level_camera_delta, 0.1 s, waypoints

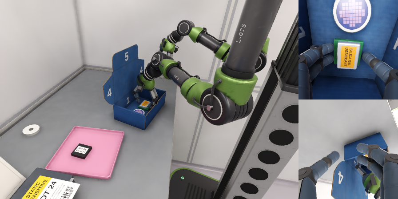R 81 359 919, -28 92 -28, 69 -1 -72, 30, tips 0 -24 146, 12 23 146, -12 23 146. L 7 479 733, 0 100 0, -91 0 42, 51, tips 0 34 145, 12 -33 146, -12 -33 147. Base. Camera 512, 3 53 85, 100 -6 0

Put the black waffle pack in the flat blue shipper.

R500500499500501499499t500500500i500500500m500500500 L498434495500500500516t500508500i500491500m500492500 B500500500
